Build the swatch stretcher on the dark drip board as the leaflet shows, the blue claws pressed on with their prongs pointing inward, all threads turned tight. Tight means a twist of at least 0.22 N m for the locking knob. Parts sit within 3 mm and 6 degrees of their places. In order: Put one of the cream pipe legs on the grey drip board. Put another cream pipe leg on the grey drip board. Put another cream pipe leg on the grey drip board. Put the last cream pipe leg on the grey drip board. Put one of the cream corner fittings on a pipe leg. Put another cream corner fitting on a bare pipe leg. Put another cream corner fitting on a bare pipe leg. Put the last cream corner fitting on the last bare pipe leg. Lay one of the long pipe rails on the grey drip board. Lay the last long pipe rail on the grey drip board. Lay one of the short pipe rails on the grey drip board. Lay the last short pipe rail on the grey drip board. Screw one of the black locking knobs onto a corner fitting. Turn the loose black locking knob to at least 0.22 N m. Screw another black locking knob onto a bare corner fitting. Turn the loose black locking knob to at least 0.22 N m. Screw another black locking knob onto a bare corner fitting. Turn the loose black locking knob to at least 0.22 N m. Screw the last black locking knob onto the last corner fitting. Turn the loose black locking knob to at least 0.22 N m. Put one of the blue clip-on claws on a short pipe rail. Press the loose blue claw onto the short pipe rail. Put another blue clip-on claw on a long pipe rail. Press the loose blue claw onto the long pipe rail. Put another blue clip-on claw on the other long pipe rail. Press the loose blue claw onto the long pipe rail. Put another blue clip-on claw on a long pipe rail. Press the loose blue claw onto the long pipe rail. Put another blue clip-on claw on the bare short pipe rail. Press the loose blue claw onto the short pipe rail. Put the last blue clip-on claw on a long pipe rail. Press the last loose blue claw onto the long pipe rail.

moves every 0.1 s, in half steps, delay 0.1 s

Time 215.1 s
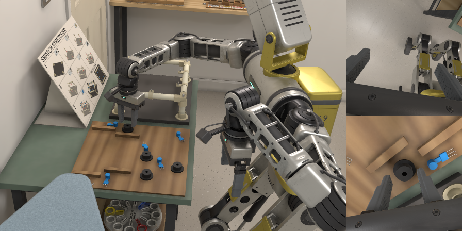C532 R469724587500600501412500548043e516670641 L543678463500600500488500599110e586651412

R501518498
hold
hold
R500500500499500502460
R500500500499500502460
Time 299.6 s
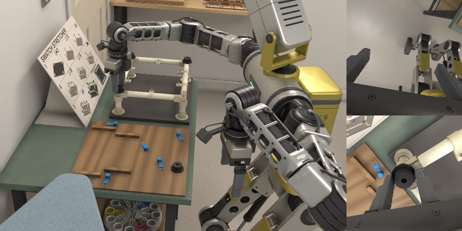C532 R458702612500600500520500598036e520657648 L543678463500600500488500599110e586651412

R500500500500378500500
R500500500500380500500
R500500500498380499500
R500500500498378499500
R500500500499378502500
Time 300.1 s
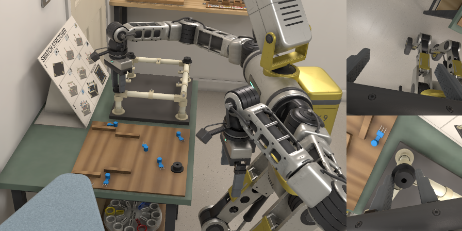C532 R458702612501600500421501561036e520657648 L543678463500600500488500599110e586651412

R500500500499380502500
R500500500500380500500
R500500500500378500500
R500500500500378500500
R500500500500380500500
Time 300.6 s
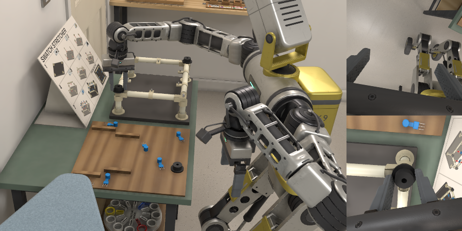C532 R458702612500600500410500456036e520658648 L543678463500600500488500599110e586651412

R500500500500380500500
R500500500500380500500
R500500500500378500500
R500500500500386500500
R500500500500428500500
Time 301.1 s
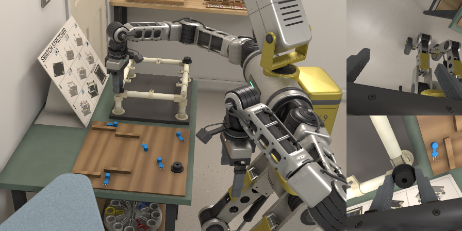C532 R458702612500600500498500400036e520658648 L543678463500600500488500599110e586651412

R500500500500482500464
R500500500500546500500e498496499
R500500500500594500500
R500502500500616500500
R500500500500620500500
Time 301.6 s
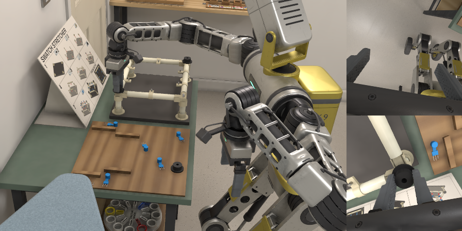C532 R458702612500600500445500416028e520657648 L543678463500600500488500599110e586651412

R500500500500622500500
R500500500500622500500e499494502
R500500500500622500500
R500500500500622500500
R500500500501620498500
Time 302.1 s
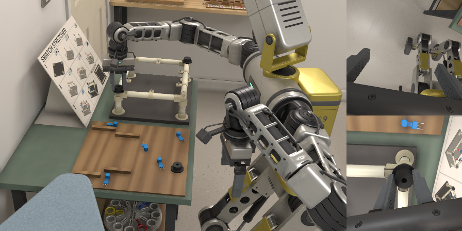C532 R458702612500600500400500502028e520657648 L543678463500600500488500599110e585652412

R502502501501620498500
R500502500500622500500
R502502501500622500500
R502502501501622498500
R500502500501620498500
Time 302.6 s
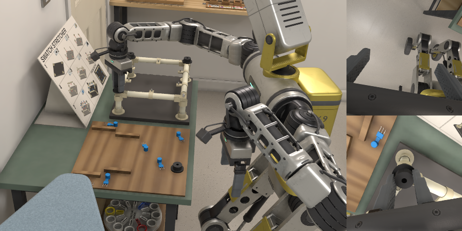C532 R458702612500600500457500591028e520658648 L543678463500600500488500599110e585652412

R500502500501620498500
R500500500500622500500
R500500500500622500500e502498501
R500500500500620500500
R500502500501620498500
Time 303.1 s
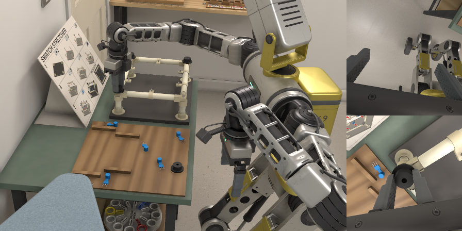C532 R458702612500600500562500578028e520658648 L543678463500600500488500599110e586651412

R500502500499622497500
R502500501500622500500
R502500501500622500500
R500502500500622500500e498498499
R500502500501612498500
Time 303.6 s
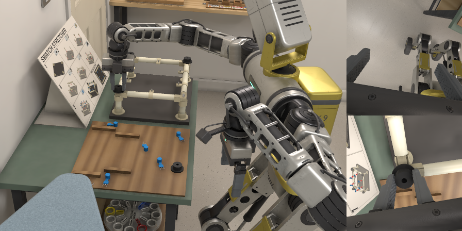C532 R458703612500600500598500479028e520659648 L543678463500600500488500599110e586651412

R500500500500572500500
hold
hold
hold
R500500500498452499510
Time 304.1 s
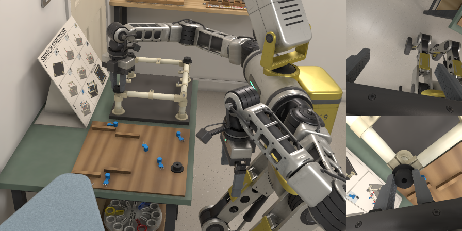C532 R458703612500600500586500449028e520659648 L543678463500600500488500599110e586651412

R500500500500402500508
R500502500500380500500
R500500500500378500500
R501500498500378500500
R500500500500380500500
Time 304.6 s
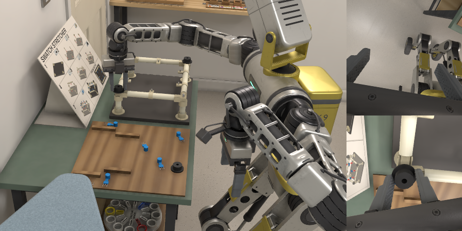C532 R458703612500600500583500556036e520659648 L543678463500600500488500599110e586651412

R500500500500380500500
R500500500499380502500
R500500500499378502500e501490503
R500500500500378500500
R500498500500380500500
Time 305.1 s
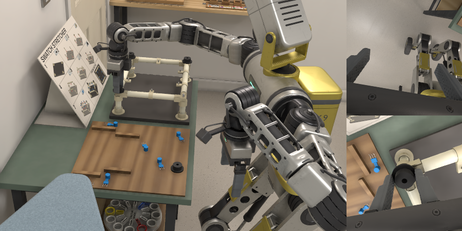C532 R458703612500600500486500599036e520658648 L543678463500600500488500599110e586651412

R500500500500380500500
R500500500500378500500
R500500500500378500500
R500500500500380500500
R500500500500380500500
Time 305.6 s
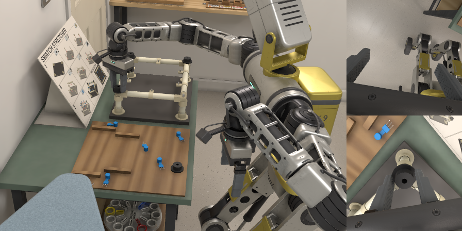C532 R458703612500600500409500542036e520658648 L543678463500600500488500599110e586651412

R500500500498378499500
R500500500498378499500
R500500500500380500500
R500500500499380502500
R500500500500380500500
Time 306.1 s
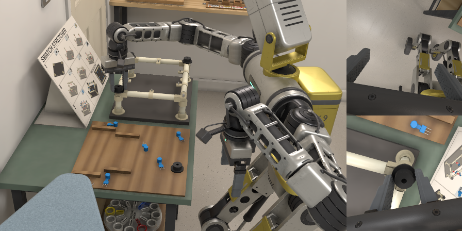C532 R458703612500600500422500437036e520658648 L543678463500600500488500599110e586651412

R500500500500378500500e500494500
R500500500500378500500
R500500500500388500500
R500502500500428500500
R500500500500480500464
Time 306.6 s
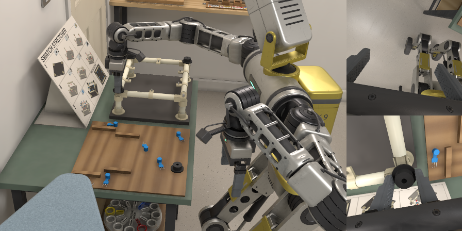C532 R458703612500600500508500400036e520657648 L543678463500600500488500599110e586651412

R500500500500546500500
R500500500500596500500
R500500500500616500500
R500500500500620500500
R500500500500622500500e499494502
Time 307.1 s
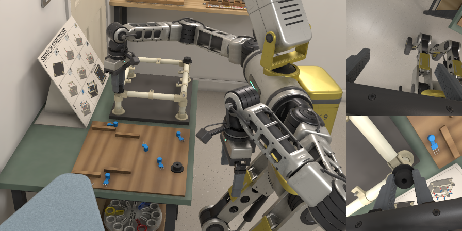C532 R458703612500600500436500423028e520658648 L543678463500600500488500599110e586651412

R500500500500622500500
R500500500500622500500
R500500500500620500500
R500500500501620498500
R500500500501622498500
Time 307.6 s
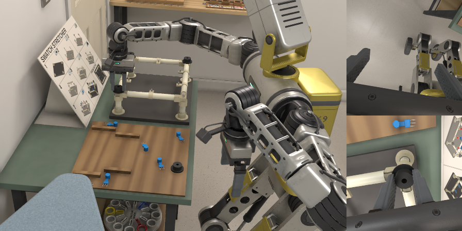C532 R458703612500600500403500523028e520658648 L543678463500600500488500599110e585652412

R500500500500622500500
R502500501500620500500
R502500501501620498500
R500500500501622498500
R500500500500622500500
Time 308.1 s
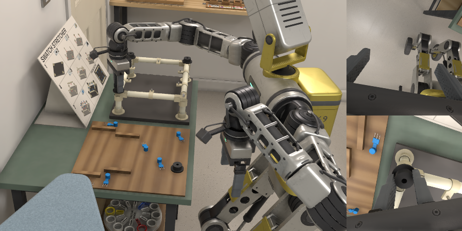C532 R458703612500600500478500598028e520658648 L543678463500600500488500599110e585652412

R500500500500622500500
R500500500501622498500e502494501
R500500500501620498500
R501500498500620500500
R501500498500622500500
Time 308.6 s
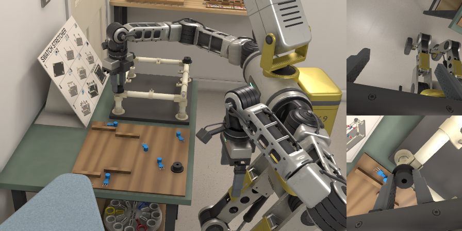C532 R458703612500600500584500554028e520658648 L543678463500600500488500599110e585652412

R500500500500622500500
R500500500501620498500
R500500500501620498500
R500500500500614500500
R500500500500572500500
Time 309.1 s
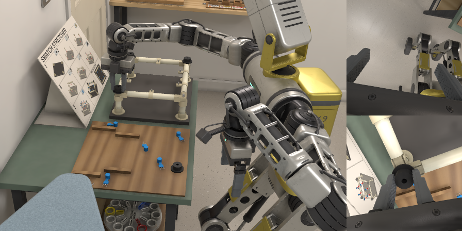C532 R458703612500600500592500460028e520659648 L543678463500600500488500599110e585652412

R500500500500528500500
hold
hold
R502500501500450500510
R502500501500400500508
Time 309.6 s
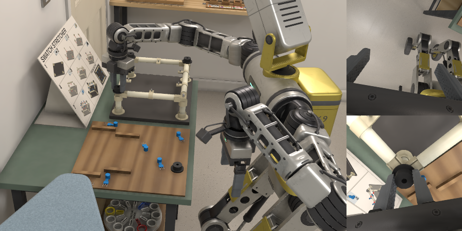C532 R458703612500600500596500471038e520659648 L543678463500600500488500599110e585652412

R500500500500380500500
R500500500500380500500
R500500500500380500500e498494499
R500500500500378500500
R500500500500378500500
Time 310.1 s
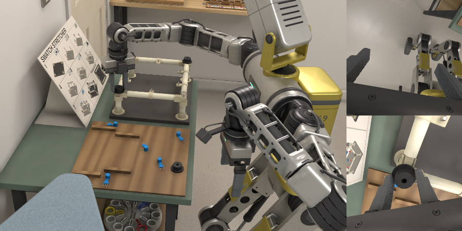C532 R458703612500600500568500573036e520658648 L543678463500600500488500599110e586651412

R500502500500380500500
R500500500500380500500
R500500500500378500500
R500500500500378500500
R500500500500380500500
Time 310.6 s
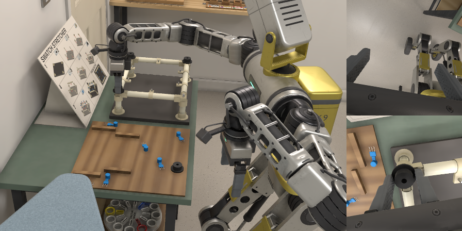C532 R458703612500600500475500597036e520659648 L543678463500600500488500599110e586651412

R500500500500380500500
R500500500500378500500e501490503
R500500500498378499500
R500498500498380499500
R498498499499380502500
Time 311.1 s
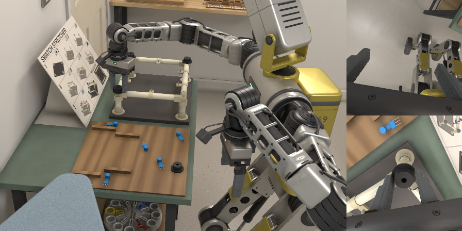C532 R458703612500600500401500510036e520657648 L543678463500600500488500599110e585652412

R500500500499378502500
R500500500500378500500
R500500500500380500500
R500500500500380500500
R500500500500380500500
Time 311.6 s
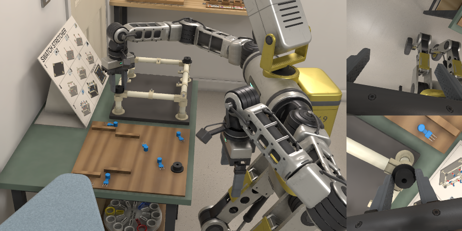C532 R458703612500600500438500422036e520658648 L543678463500600500488500599110e585652412

R500500500500378500500
R500500500500386500500
R500500500500428500500e502494501
R500500500500482500464
R500502500500542500500
